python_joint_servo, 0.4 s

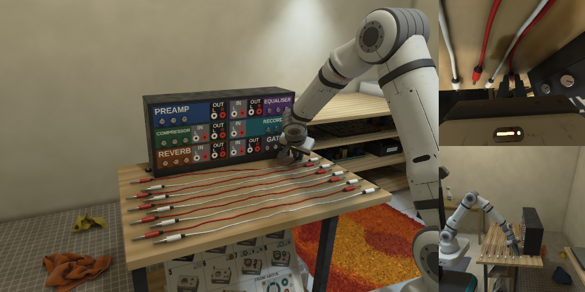R joints -3 26 109 -70 30 116, 692 -72 19, 49 -45 -75, 78 61 14, 12. Torso joints 300. Base. Camera -156 487 422, 90 -27 -35, -29 -96 -1
arm.servo_j([-0.055, 0.462, 1.894, -1.214, 0.530, 2.029])
arm.gripper.move(0.012)
torso.move(0.300)
base.move(0.000, 0.000, 0.000)

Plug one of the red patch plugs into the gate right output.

arm.servo_j([-0.052, 0.437, 1.906, -1.193, 0.527, 1.995])
arm.gripper.move(0.000)
